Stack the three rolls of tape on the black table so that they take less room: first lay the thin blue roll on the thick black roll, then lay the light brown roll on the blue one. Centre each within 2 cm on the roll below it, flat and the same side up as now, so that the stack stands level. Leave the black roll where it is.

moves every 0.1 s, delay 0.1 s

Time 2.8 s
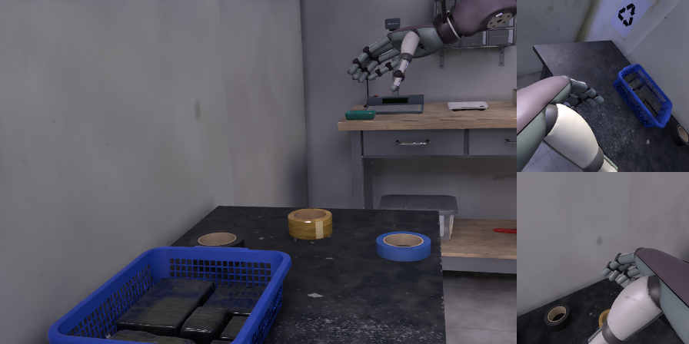C512 R557519536431571483458480588114t515476637i521609641m504609641r487610636l472611618e689479559 L586545409456543578573467560114t515524637i521391641m504391641r487390636l472389618e704469406

hold
Rt500499500i500502499
Rt500493496i500509495m500505497r500502499l500501500
Rt500485491i500513491m500511493r500510495l499506497
Rt500482488i500515489m500520487r500513491l499511493
Rt500484487i500515488m500514489r500515489l498515489
Ri500512491m500510492r500515488l498516487
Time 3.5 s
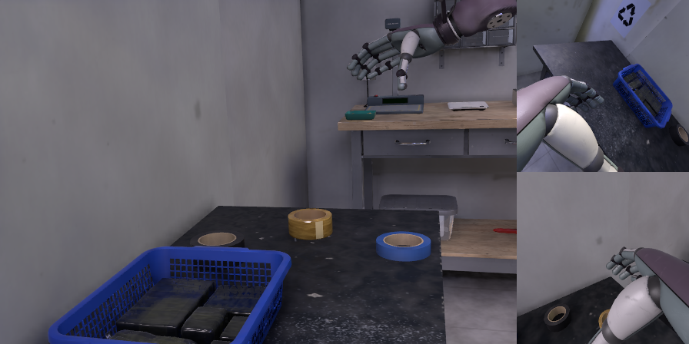C512 R557519536431571483458480588114t515459627i521624630m504625631r487621629l471619613e689479559 L586545409456543578573467560114t515524637i521391641m504391641r487390636l472389618e704469407

Ri500507495m500506495r500511491l499510492
Rl499507493
Rm500503498
R502508500499503499500
R505522499498509497500
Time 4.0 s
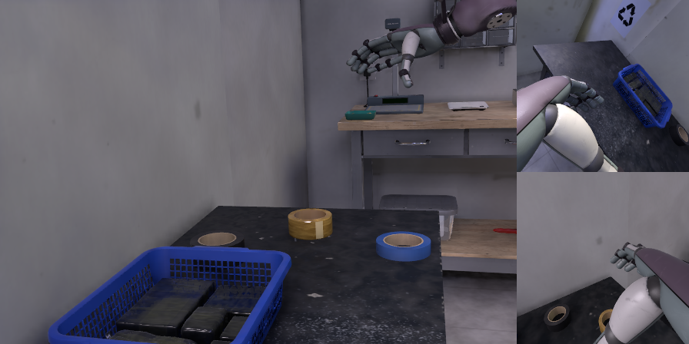C512 R557519536431571483458480588114t515452621i521633624m504633624r487634619l469632602e689479559 L586545409456543578573467560114t515524637i521391641m504391641r487390636l472389618e704469407

R508537497497515495500
R510548496497519493500i500499500m500499500r500500501l500501499
R512553496497521492500 L501499500
R512555497496521492500t500501501i500499501m500499501r500499501l500499501
R512555497496522492500m501500500r500497502
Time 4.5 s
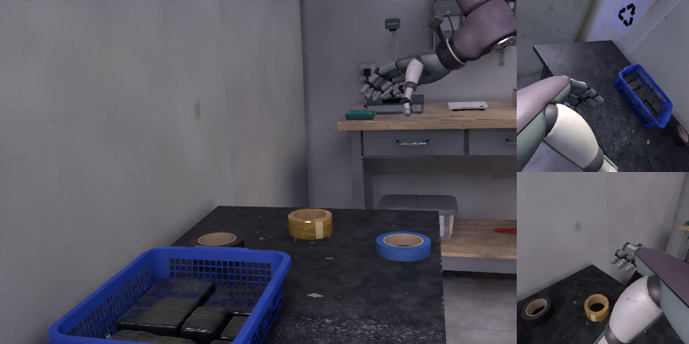C512 R560535535435576495477486596114t515452621i521632624m504633624r487634619l469633601e682474553 L586545408456543578573467560114t515524637i521391641m504391641r487390636l472389618e703469406

R512556497496522492500t500506505i500497502m500498501r500495504l501496504
R512556496496522492500t500504504i500495504m500495504
R512556497496522492500i500496504r500496504l501497503
R512556497496522491500i500497504m500496504r500496503l500497503
R512555497496522491500t500501501i500496504m500496504r500496503l500496503
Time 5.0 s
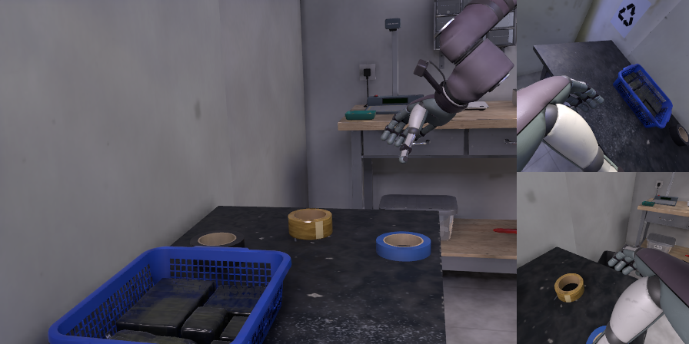C512 R565558534444582509507493600114t515457625i521628628m504628628r487628624l470628606e659467548 L586545409456543578573467560114t515524637i521391641m504391641r487390636l472389618e704469407

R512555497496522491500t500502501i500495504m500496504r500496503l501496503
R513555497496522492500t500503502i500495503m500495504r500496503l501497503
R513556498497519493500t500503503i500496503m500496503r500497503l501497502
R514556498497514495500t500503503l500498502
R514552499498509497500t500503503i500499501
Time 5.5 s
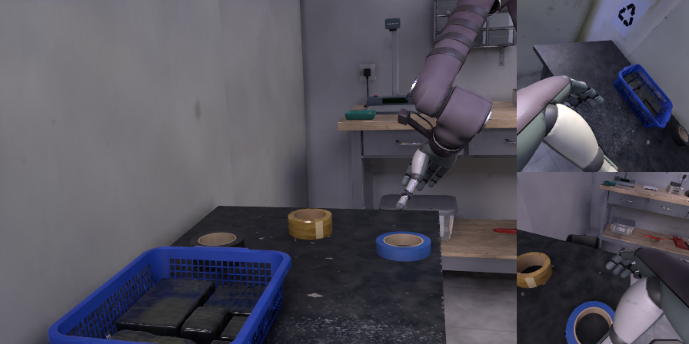C512 R570582534458589519535496594114t515461628i521622634m504622633r488622629l471622610e630470544 L585545408456543578573467560114t515524637i521391641m504391641r487390636l472389618e704469407

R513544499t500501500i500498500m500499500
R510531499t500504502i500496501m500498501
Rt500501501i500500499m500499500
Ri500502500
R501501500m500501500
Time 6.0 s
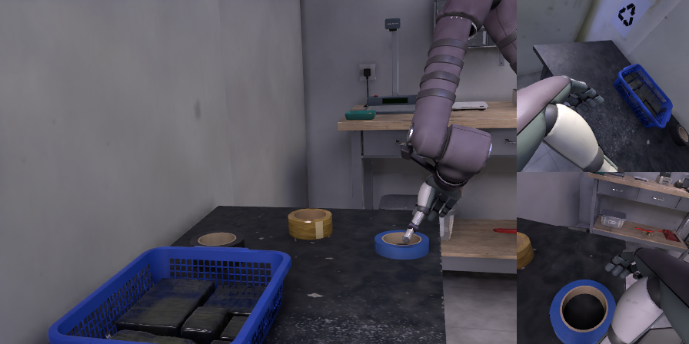C512 R574596533461590521540497591114t515464631i521619634m504620634r488622629l470622611e613477542 L585545409456543578573467560114t515524637i521391641m504391641r487390636l472389618e704469407

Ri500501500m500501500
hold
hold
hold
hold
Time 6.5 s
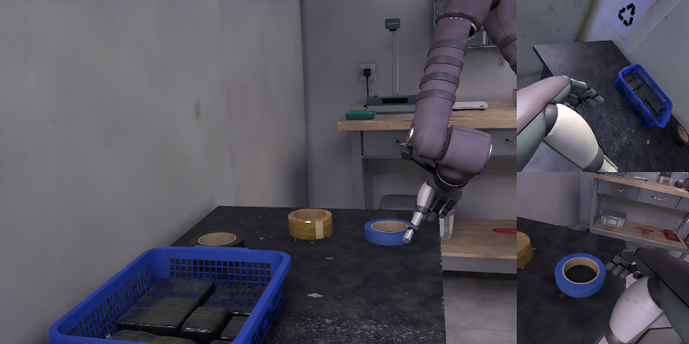C512 R575597533461590520540497591114t515464631i521621634m504621634r488622629l470622611e613477542 L586545409456543578573467560114t515524637i521391641m504391641r487390636l472389618e704469406

R499501509500501500500
R496503518500503500500
R494505529500504500500
R493505534500505500500
R494504533500505500500
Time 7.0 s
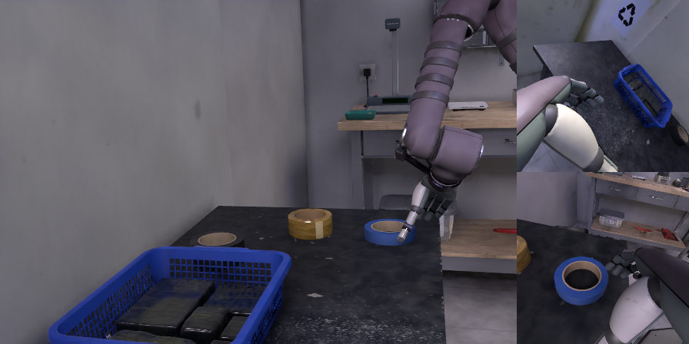C512 R573598539462590522543497590114t515464631i521621634m504621634r488622629l470622611e613477543 L585545409456543578573467560114t515524637i521391641m504391641r487390636l472389618e704469407

R495502529
R497501519
R499500510
hold
hold
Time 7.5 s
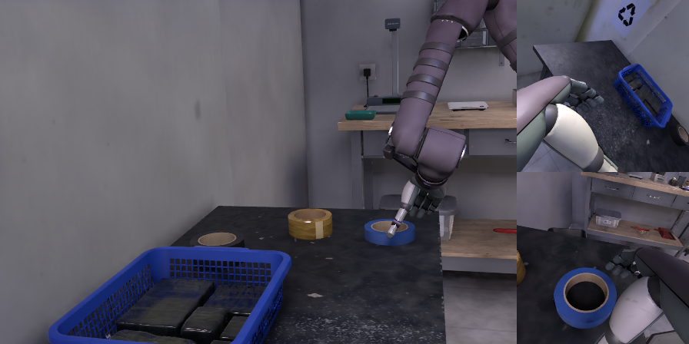C512 R571599548463590523546497589114t515464631i521621634m504621634r488622629l470622611e615477546 L585545409456543578573467560114t515524637i521391641m504391641r487390636l472389618e704469406

hold
hold
hold
R502499500
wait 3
R501499509
R500499517
R499499524
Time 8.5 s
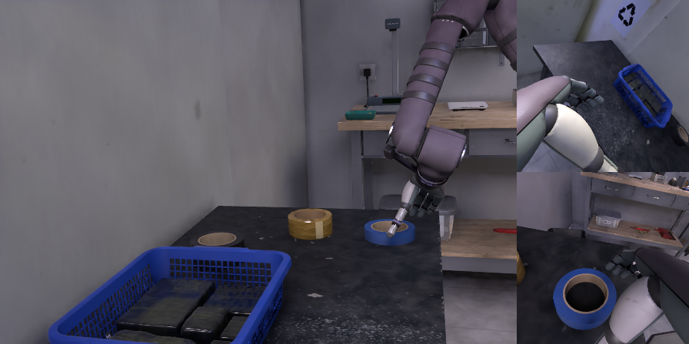C512 R571599549462590523546497589114t515464631i521621634m504621634r488622629l470622611e615477546 L585545408456543578573467560114t515524637i521391641m504391641r487390636l472389618e704469407

R499499523
R499499517
hold
hold
hold
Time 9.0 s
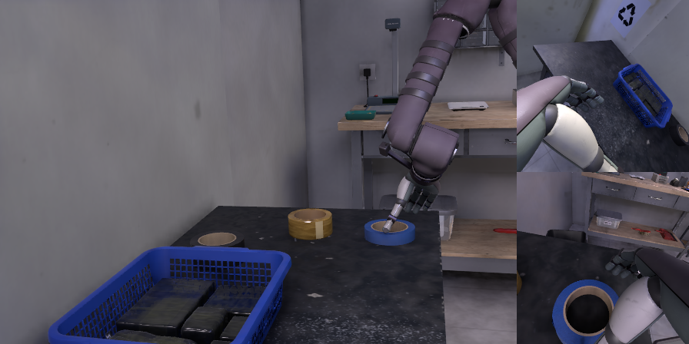C512 R571599556463590523546497589114t515464631i521621634m504621634r488622629l470622611e618476548 L585545409456543578573467560114t515524637i521391641m504391641r487390636l472389618e704469406

hold
R499503501t500502501i500499500m500499500r500497501l500498501
R497507503t500505502i500497501m500498500r500493504l501494504
R495511504t500504502i500495503m500495503r500495503l501495503
R495512504t500504502i500491506r500495503l501495503
R495513503i500497503m500496503r500495503l501496503
R497512502t500506503i500492503m500491504r500490503l501492505
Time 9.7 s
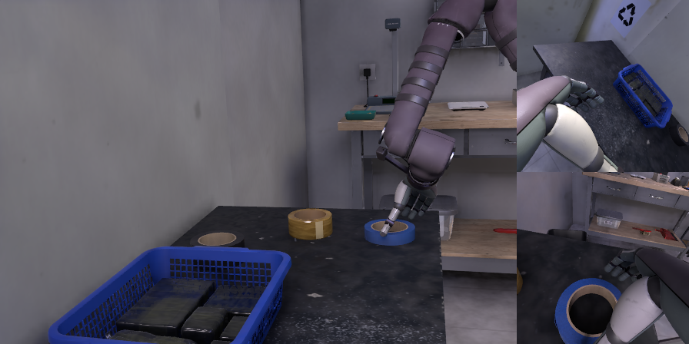C512 R569602557462590523546497589114t515468633i521616637m504617636r488616633l471616615e615478548 L585545409456543578573467560114t515524637i521391641m504391641r487390636l472389618e704469406

R498509501t500508504i500488502m500488504r500488502l501490505
R500505501m500489503r500489501l501489504
R500502500t500509504i500493501m500494501r500495500l500493501
Rt500508502i500500501m500495500r500495500
Rt500496499i500501500m500496500
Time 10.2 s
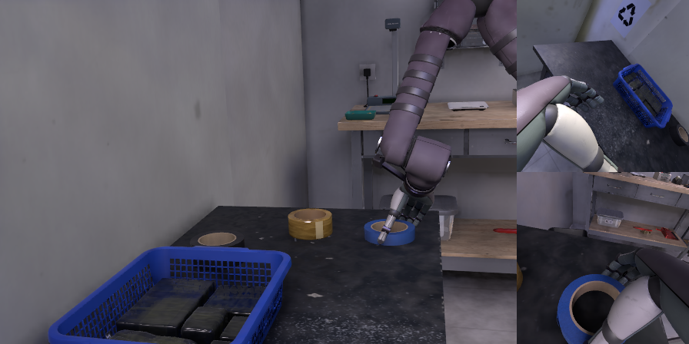C512 R568605558463590523546497589111t515477638i521602641m504603641r488602636l473602621e611480548 L585545409456543578573467560114t515524637i521391641m504391641r487390636l472389618e704469407

Rt500497499i500499500m500500499l500499500
R501500500t500505502i500493501m500498500
Rt500517505i500490501m500496500
R498495500t500521506i500488501m500494500
R494487499i499487501r500497500
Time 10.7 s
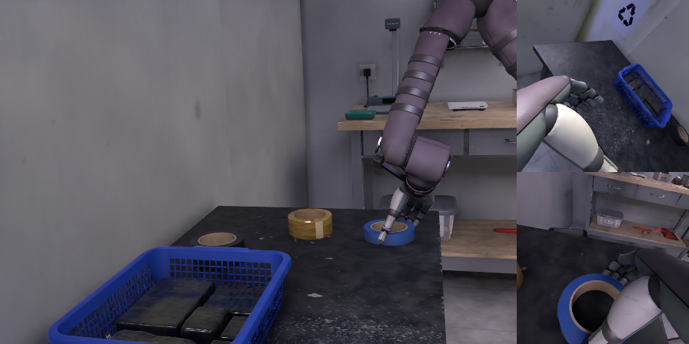C512 R568605558463590523546496589109t515478638i521602641m504602640r488600635l472600621e611480548 L585545409456543578573467560114t515524637i521391641m504391641r487390636l472389618e704469407

R484477497500499500500t500520505i499482500m500489500r500495500l500496500
R471467494500497500500r500496500
R458463491500493500500
R447463489500487500500t500522505i500484500
R440469488500483500500
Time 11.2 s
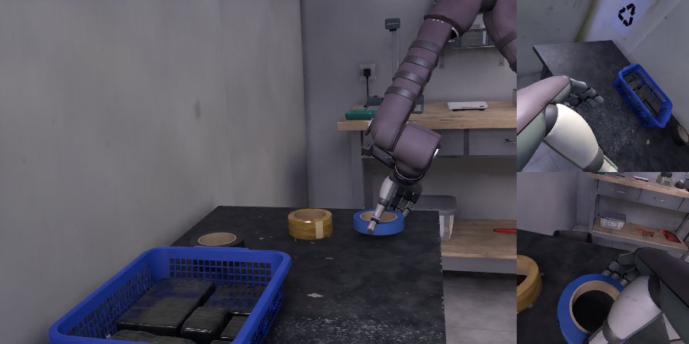C512 R560597556462590522544496590107t515479639i521601641m504600641r488597636l472596621e615477548 L585545409456543578573467560114t515524637i521391641m504391641r487390636l472389618e704469407

R434477488500480501500
R431486487500479501500
R430493487500478501500e477514501
R429497487500478501500
R429498487500478501500
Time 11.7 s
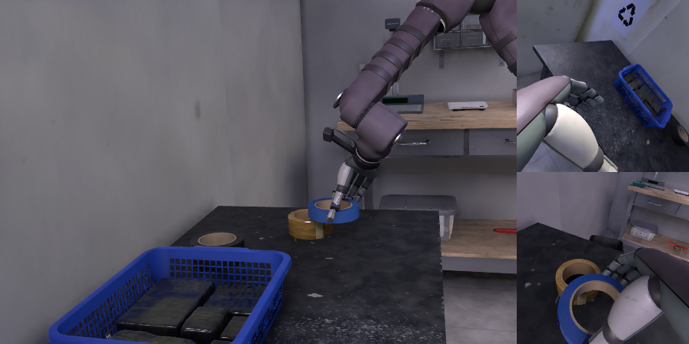C512 R533588550458590511519496598106t515479639i521601640m504600641r488597636l472596621e612479546 L585545409456543578573467560114t515524637i521391641m504391641r487390636l472389618e704469407

R429499487500479501500
R428499486500478501500
R428499486500478501500
R428499487500478501500t500520505r500497501
R430500487500480501500
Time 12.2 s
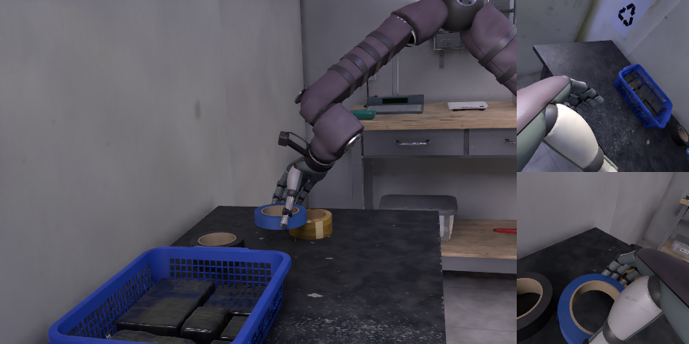C512 R504588544457590498488496599106t515480639i521601640m504600641r488597636l472596621e600487547 L585545409456543578573467560114t515524637i521391641m504391641r487390636l472389618e704469407

R432502488500483501500
R441504489499487501500
R452506491
R468506493
R482504496
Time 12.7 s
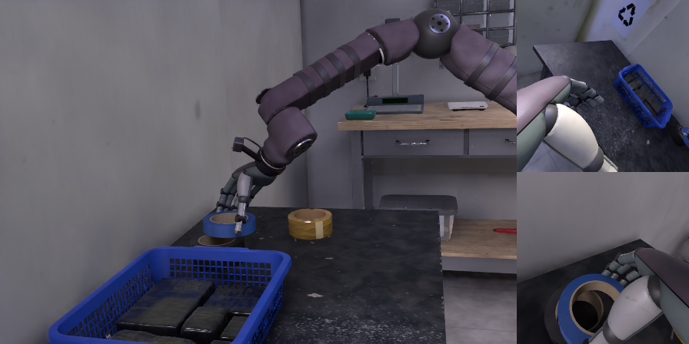C512 R477589539459590488466497594106t515479638i521600640m504600641r487596636l472596621e588500546 L585545409456543578573467560114t515524637i521391641m504391641r487390636l472389618e704469407

hold
R499500499500500501500
hold
hold
R501499500501500499500
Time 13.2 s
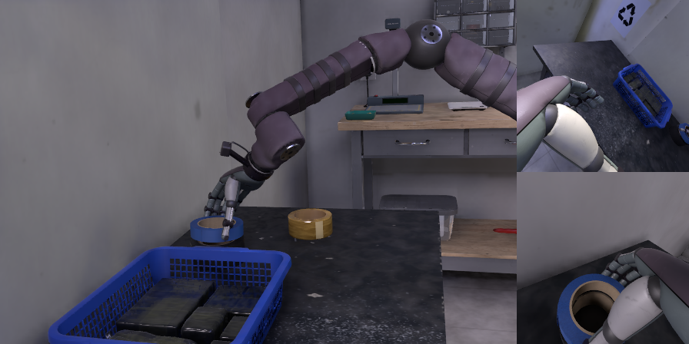C512 R473591538458590488466497594106t515479638i521600640m504600641r487596636l472596621e585504545 L585545409456543578573467560114t515524637i521391641m504391641r487390636l472389618e704469407

R501500500502500498500
R500502500503500497500
R500504500
R501506500
R501506500501500499500t500515505i499488501m500494500r500499500
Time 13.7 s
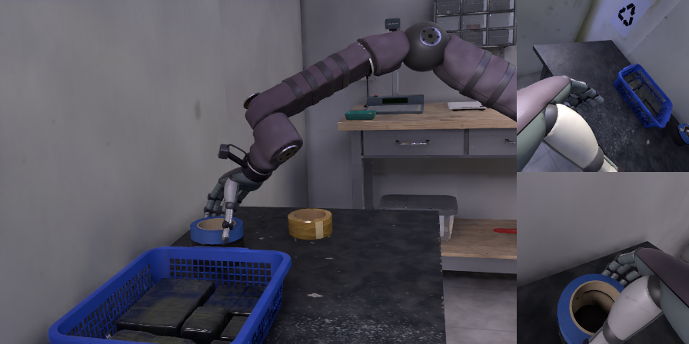C512 R472592538460591490466495594106t515479638i521600640m504600641r487596636l472596621e584505544 L585545409456543578573467560114t515524637i521391641m504391641r487390636l472389618e704469407

R501504500t500505502i500496501m500498500
Rt500499499i500501500m500501500r500501500l500501500
Rt499497498i500503500m500503500r500503500l500504500
Rt499496498i500505500m500505500r500506500l500502501
Rt499486492i500519494m500517495r500517497l499520493
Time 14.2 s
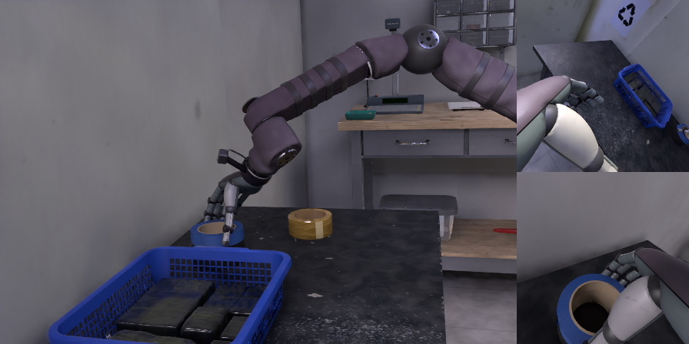C512 R472594538461592490465495594111t515476637i521602641m504601641r487597636l472598621e583506544 L585545409456543578573467560114t515524637i521391641m504391641r487390636l472389618e704469407

Rt497489494i500515495r500516496l499519492
Rt500495497m500511495r500514496
R501499500t502501501r500508497l499505497
R507499503500501501500t502502501i500498500m500500499r500504498
R517499510500502501500t501503501i500495501m500498501
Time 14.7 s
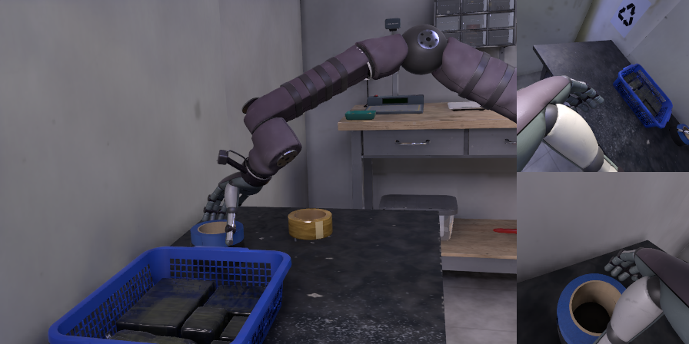C512 R472594538461592491465495594114t514465632i521619636m504618635r487617632l471619613e583506543 L585545409456543578573467560114t515524637i521391641m504391641r487390636l472389618e704469407

R531498518500505502500t500502501i500498501m500499501r500499501l500498501
R543498526499507502500i500499500m500501500
R552498531499508502500t500507503i500495501m500498500r500499501
R557498534499509502500t500499500i499500500m500499500
R559498535500509503500t500505502i500498501m500497501
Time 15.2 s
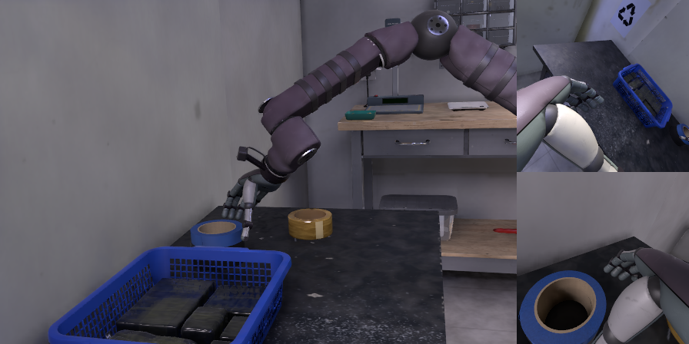C512 R484594545458591493472495596114t515469634i521614636m504617636r487618632l471618614e590498547 L585545409456543578573467560114t515524637i521391641m504391641r487390636l472389618e704469407

R560498535500510503500t500497499i500504500m500501501
R560498536500510503500t500498499
R560498535499509502500
R559499535499509502500
R557499534499508502500
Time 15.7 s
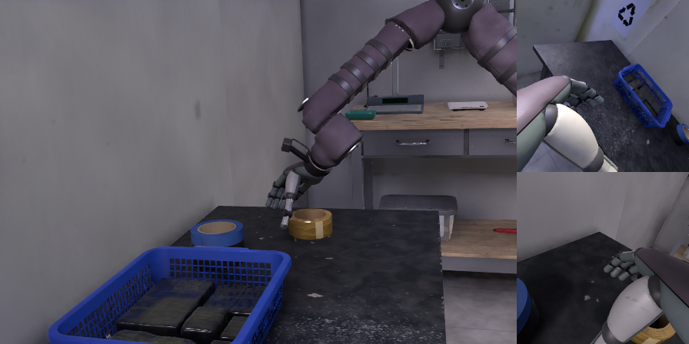C512 R507593560454589498485494599114t515469634i521616637m504617637r487618632l471618614e604486550 L585545409456543578573467560114t515524637i521391641m504391641r487390636l472389618e704469407

R551499530500507502500
R542499525
R531499518
R518499510
hold
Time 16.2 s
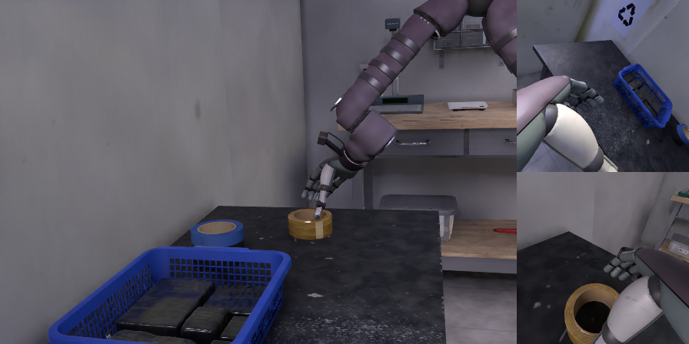C512 R526593572451587501493495600114t515468634i521616637m504617637r487618632l471618614e615479552 L586545409456543578573467560114t515524637i521391641m504391641r487390636l472389618e704469407

hold
hold
hold
R498504500t500505502i500497501m500498500r500497501l501498502
R494509499t500509503i500495501m500497500r500493503l501494504
R492514499t500506503i500494503m500495503r500494503l501496503
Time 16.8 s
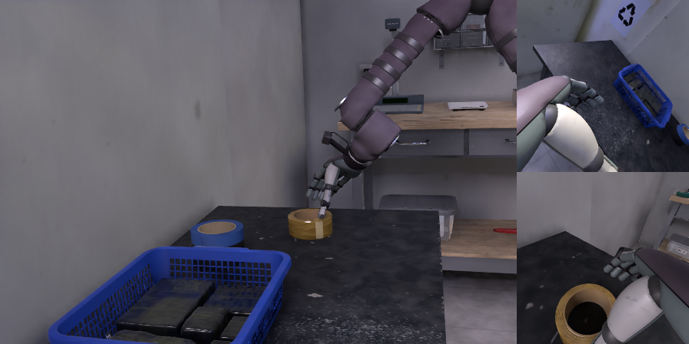C512 R528594573452587501493495600114t515471634i521615638m504616637r487616633l471617614e616479552 L585545409456543578573467560114t515524637i521391641m504391641r487390636l472389618e704469407

R492516499t500502502r500495503l501493504
R494516500m500496503r500496501
R496515500t500506502i500491501m500490501r500490501l501492503e487511505
R497510500t500511503i500488501m500487501r500488500l500492502
R499506500i500487500m500487500r500488500l500493501
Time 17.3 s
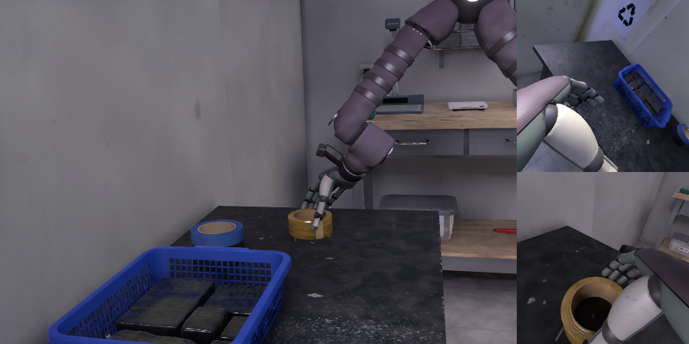C512 R525600573452588501493495600113t515478638i521605641m504606640r487604636l472606620e610483553 L585545409456543578573467560114t515524637i521391641m504391641r487390636l472389618e704469407

Rt500508501i500495500m500495500r500495500l500495500
Rt500503501i501500500m499500500r500497500l500496500
Rt499511502i500496501m500498500
Rt499518503i499490501m500494500
Rt500523504i499487501m500493500
Rt500521503i499486501m500492500r500496500
R499495499i499485501m500491500l500499500
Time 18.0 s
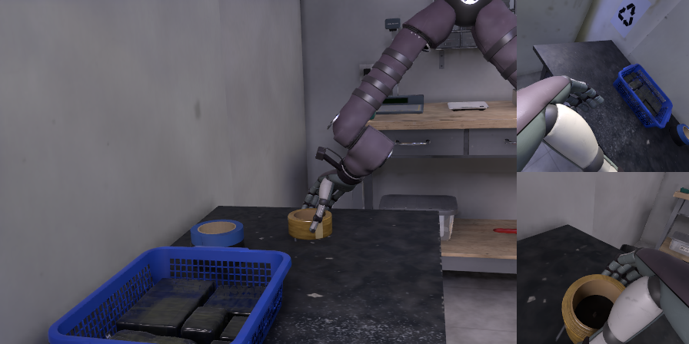C512 R525601573452587502493495600099t516487640i521600641m504600640r487596636l472598621e608484554 L585545409456543578573467560114t515524637i521391641m504391641r487390636l472389618e704469407

R496488497m501491500
R490477493500499500500
R482467487500498500500
R473459481500496500500
R465455476500494500500
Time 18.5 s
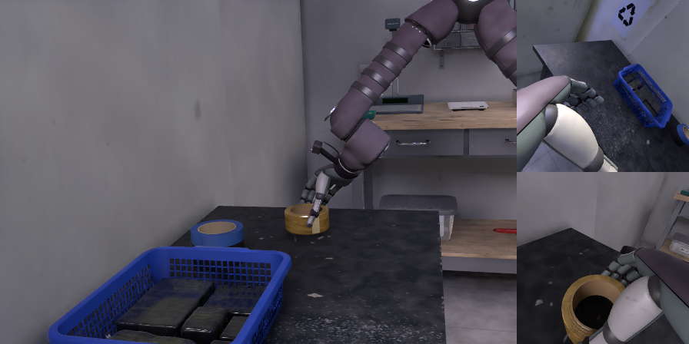C512 R522596571452588501493495600098t516487640i521600641m504600640r487595636l473597621e610482553 L585545409456543578573467560114t515524637i521391641m504391641r487390636l472389618e704469407

R459457472500491500500
R455461469500490501500
R451470466500490501500t499521503
R448479464500490501500
R446488463500490500500
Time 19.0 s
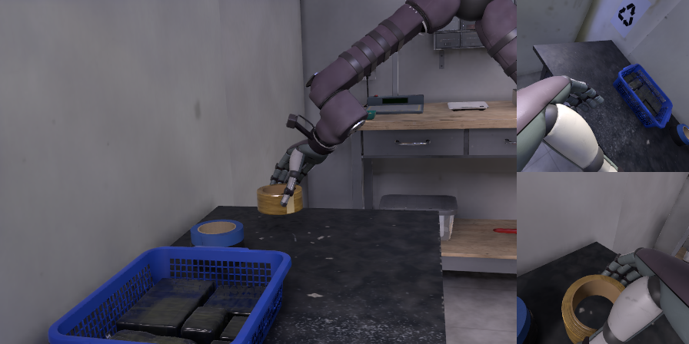C512 R505580560452588496482494598098t515486640i521600641m504600640r487595636l473597621e610482551 L585545409456543578573467560114t515524637i521391641m504391641r487390636l472389618e704469407

R444494463499490500500
R446498464499491500500
R449501465500491501500
R456503469500493501500
R465506476
